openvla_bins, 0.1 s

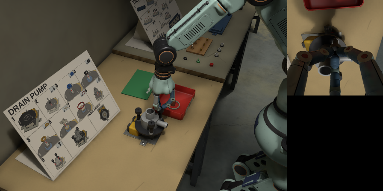R 66 40 1254, -2 75 66, 52 57 -64, 7, tips 0 -11 146, 10 6 146, -10 5 146. Base. Camera 976, 1 -76 -65

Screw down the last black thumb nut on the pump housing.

128 128 128 128 163 158 14 128 128 128 128 128 129 128 128 129 128 128 128
